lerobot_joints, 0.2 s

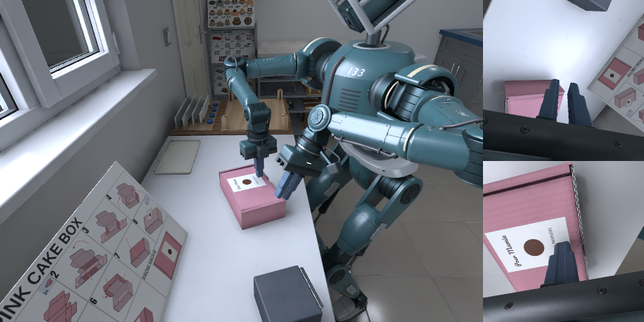R joints 88 22 -100 109 -95 76 -4, 378 -18 94, 0 7 -100, -100 -3 0, 0. L joints 106 60 -108 137 -115 75 -7, 405 202 181, 47 -1 -88, 88 1 47, 14. Torso joints 341. Base. Camera 675 696 641, -26 -80 -54, -94 34 -4
{"right_j1.pos": 88.4, "right_j2.pos": 21.9, "right_j3.pos": -100.2, "right_j4.pos": 108.7, "right_j5.pos": -94.6, "right_j6.pos": 76.3, "right_j7.pos": -4.4, "right_grip.pos": 0, "left_j1.pos": 106.3, "left_j2.pos": 59.8, "left_j3.pos": -107.9, "left_j4.pos": 137.5, "left_j5.pos": -115.2, "left_j6.pos": 75.5, "left_j7.pos": -7.5, "left_grip.pos": 13, "t1.pos": 340.7, "forward.pos": 0.0, "left.pos": 0.0, "turn_left.pos": 0.0}

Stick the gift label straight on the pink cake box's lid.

{"right_j1.pos": 89.9, "right_j2.pos": 24.6, "right_j3.pos": -99.0, "right_j4.pos": 110.4, "right_j5.pos": -94.1, "right_j6.pos": 76.5, "right_j7.pos": -7.7, "right_grip.pos": 36, "left_j1.pos": 107.6, "left_j2.pos": 64.7, "left_j3.pos": -106.9, "left_j4.pos": 135.8, "left_j5.pos": -109.0, "left_j6.pos": 73.3, "left_j7.pos": -15.2, "left_grip.pos": 49, "t1.pos": 340.8, "forward.pos": 0.0, "left.pos": 0.0, "turn_left.pos": 0.0}
